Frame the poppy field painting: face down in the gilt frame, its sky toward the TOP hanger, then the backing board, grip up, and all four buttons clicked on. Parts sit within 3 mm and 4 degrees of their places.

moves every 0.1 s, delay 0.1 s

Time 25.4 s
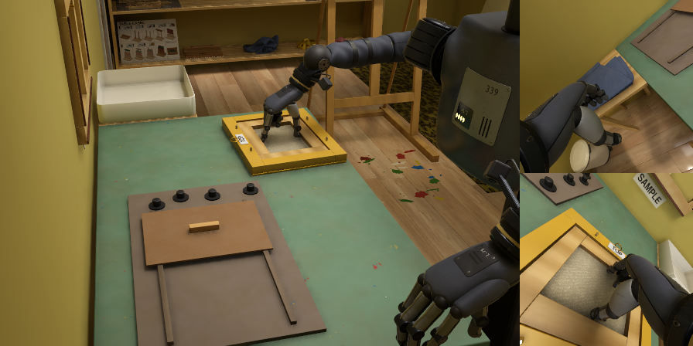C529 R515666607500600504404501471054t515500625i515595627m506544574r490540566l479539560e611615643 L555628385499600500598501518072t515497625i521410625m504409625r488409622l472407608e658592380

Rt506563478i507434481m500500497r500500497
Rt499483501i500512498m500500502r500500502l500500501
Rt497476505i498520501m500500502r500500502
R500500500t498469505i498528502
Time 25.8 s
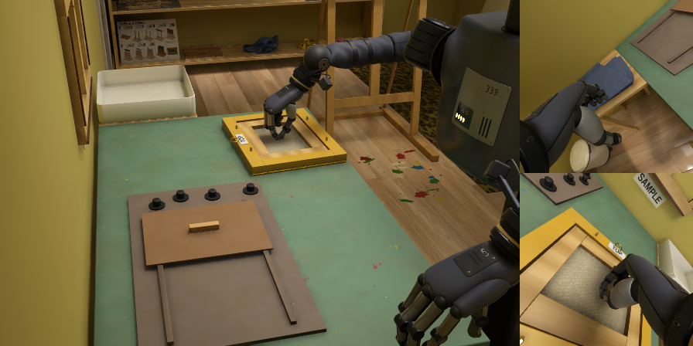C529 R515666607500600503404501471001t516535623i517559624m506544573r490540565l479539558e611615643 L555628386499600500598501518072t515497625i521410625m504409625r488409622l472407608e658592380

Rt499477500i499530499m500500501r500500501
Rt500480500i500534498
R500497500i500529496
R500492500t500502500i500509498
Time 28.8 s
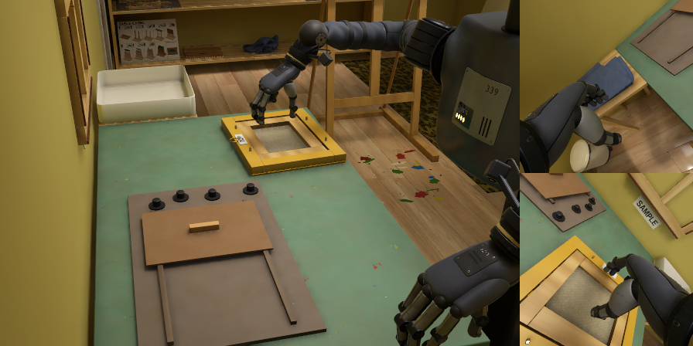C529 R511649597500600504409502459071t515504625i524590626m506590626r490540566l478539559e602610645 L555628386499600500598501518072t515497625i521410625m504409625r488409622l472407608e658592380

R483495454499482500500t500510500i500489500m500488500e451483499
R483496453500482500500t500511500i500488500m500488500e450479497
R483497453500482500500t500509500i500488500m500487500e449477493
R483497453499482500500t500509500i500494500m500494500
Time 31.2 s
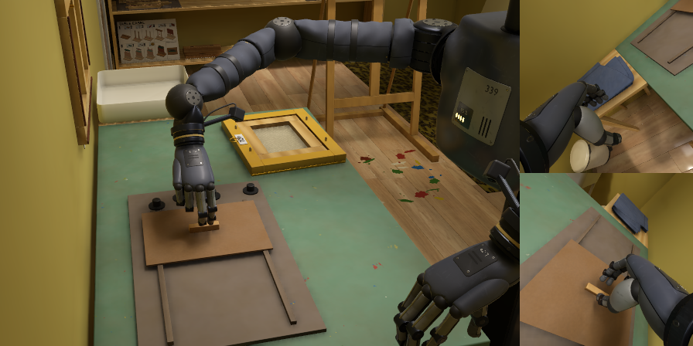C529 R473656496500600500522500402023t515528624i524566626m506566625r490540566l478539560e514593578 L555628386499600500598500518072t515497625i521410625m504409625r488409622l472407608e658592380

R500506501
R499513502
R499516502
R499514501
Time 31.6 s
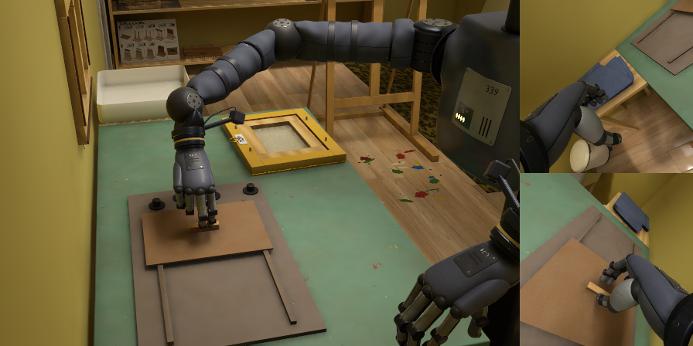C529 R473659496500600500522500402023t515528624i524566626m506566625r490540566l478539560e514594578 L555628385499600500598501518072t515497625i521410625m504409625r488409622l472407608e658592380

R500508500
hold
hold
Rt500504500i500495500m500496500
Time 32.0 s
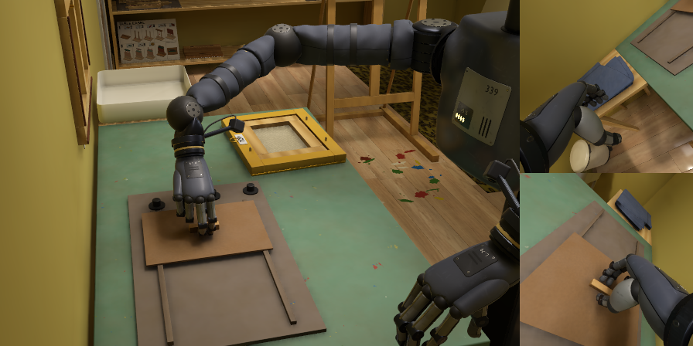C529 R473663496500600500522500402022t515528624i524565626m506566625r490540566l478539560e514596578 L555628385499600500598500518072t515497625i521410625m504409625r488409622l472407608e658592380

Rt500505500i500494500m500495500
Ri500493500m500495500
Rt500504500i500493500m500495500
Rt500499500i500493500m500495500
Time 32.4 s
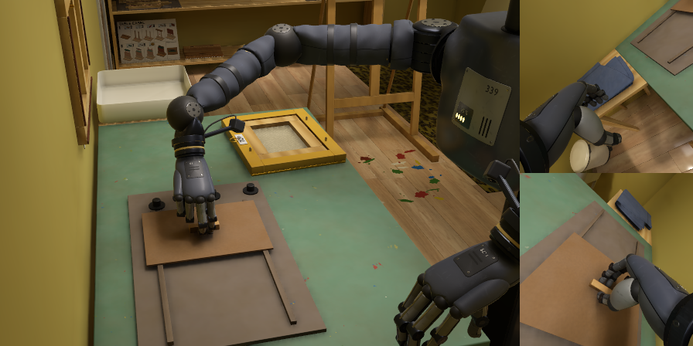C529 R473663496500600500522500402014t515531624i524560626m506561625r490540566l478539560e514596578 L555628385499600500598500518072t515497625i521410625m504409625r488409622l472407608e658592380

Ri499498499m500495500
Ri499499499m500494500
Rm500497500
Rt500508498i499494499m500498498r500500499l501500499
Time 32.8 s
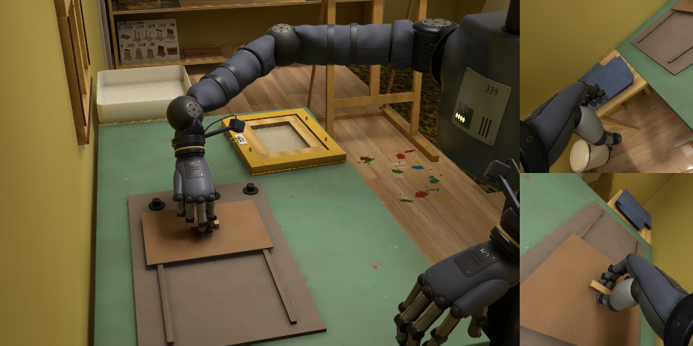C529 R473663496500600500522500402012t515529625i524556626m506556626r490540566l478539560e514596578 L555628385499600500598500518072t515497625i521410625m504409625r488409622l472407608e658592380

Rt501514496i499492498m500497497r500500497l501500497
Rt501518495i499491497m500495496
Rr500500497l501500497
Rr500500497l501500498
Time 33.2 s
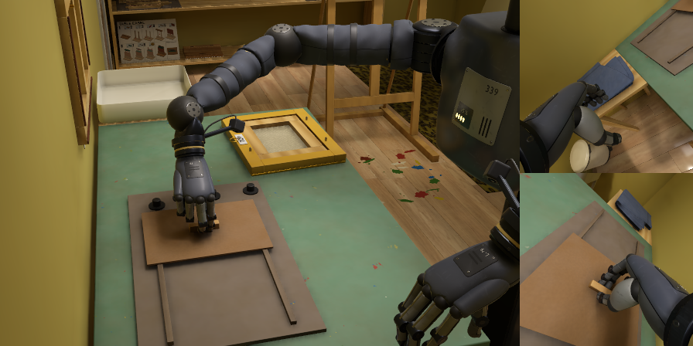C529 R473663497500600500522500402010t515530624i524555626m506555625r490540564l479539558e514596578 L555628385499600500598500518072t515497625i521410625m504409625r488409622l472407608e658592380

Rt501515496m499494498r500500497l500500498
Rr500500497l500500498
R500499500
R500492500t502516495r500501497l500501498e499492499
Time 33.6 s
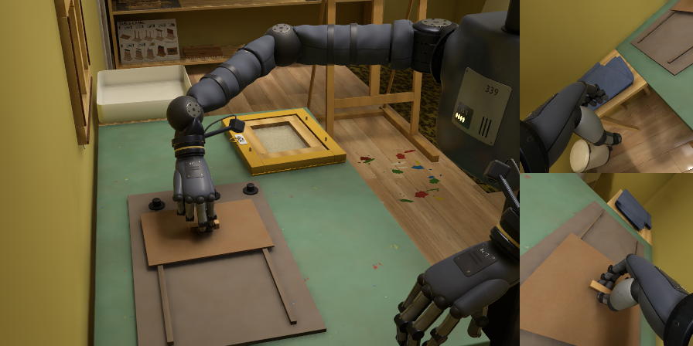C529 R473663497500600500522500402009t515531624i524554626m506556625r490540560l479539555e514596578 L555628385499600500598500518072t515497625i521410625m504409625r488409622l472407608e658592380

R500483502500501500500
R504475511500504500500
R509473523500509500500r499501498l500501498
R512480536499514501500
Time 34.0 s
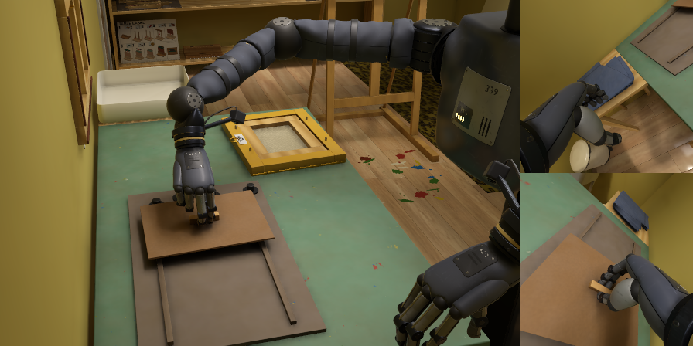C529 R474657498500600500519500402009t515531624i525555626m506556625r490541558l479540553e515592581 L555629385500600500598500518072t515497625i521410625m504409625r488409622l472407608e658592380

R516490545499517501500e521483556
R518495548500518501500i497491497r500502499l500501499
R518495548500519501500
R518495548499519501500
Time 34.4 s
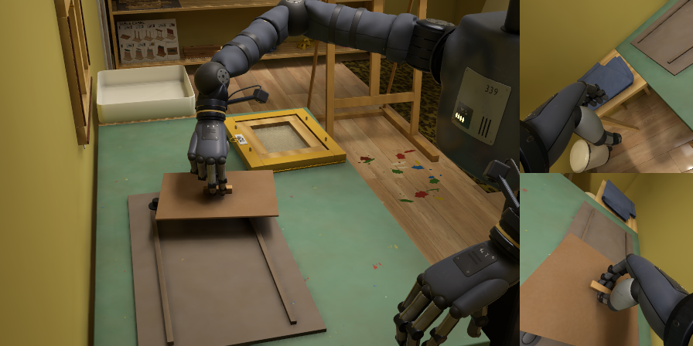C529 R480651516498600500496500400009t515531624i524555626m506556626r490542556l478541551e523585603 L555628386500600500598500518072t515497625i521410625m504409625r488409622l472407608e658592380

R518495548499519500500
R518496548500519500500
R518497547500519500500
R518498547500519501500
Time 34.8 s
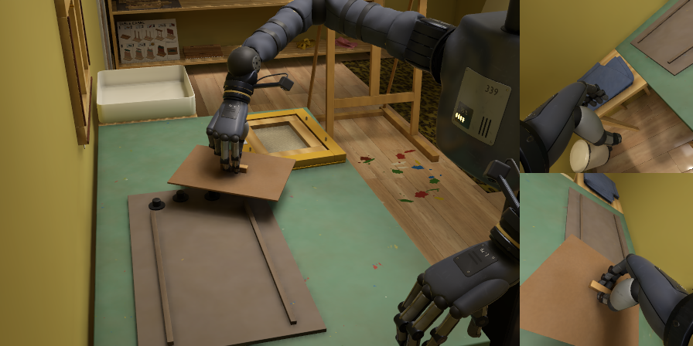C529 R488649537496600499467498405009t515531624i523555626m506556625r490543556l478542551e539585624 L555628386499600500598500518072t515497625i521410625m504409625r488409622l472407608e658592380

R517498548500519501500
R517498548500518501500
R517499548500518500500
R517501548500519500500e555529519
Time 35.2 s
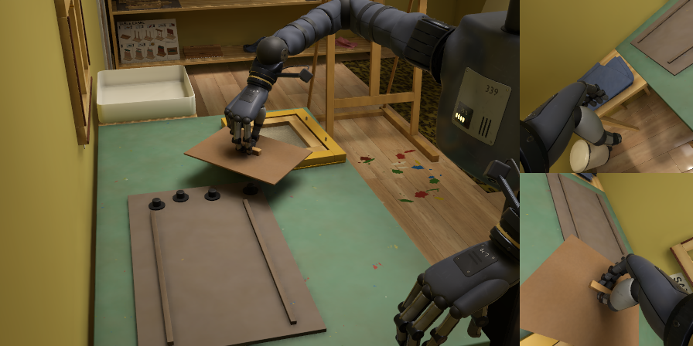C529 R496649557494600500442497418009t515531624i523555626m506556625r490543556l478542551e561593640 L555628386499600500598500518072t515497625i521410625m504409625r488409622l472407608e658592380

R517501547500519501500e556530514
R518501547500519501500
R518502548500519500500
R517502548500518500500
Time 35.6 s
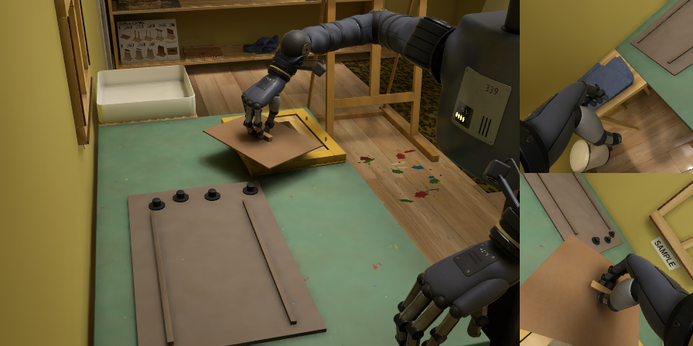C529 R503649578493600501422495438009t515531624i523555626m506556625r490543556l478542551e585605646 L555628386499600500598500518072t515497625i521410625m504409625r488409622l472407608e658592380

R517503547500518501500e549520495
R516503544500518501500
R514502539500516500500
R509505526500510500500t503515496i498490496
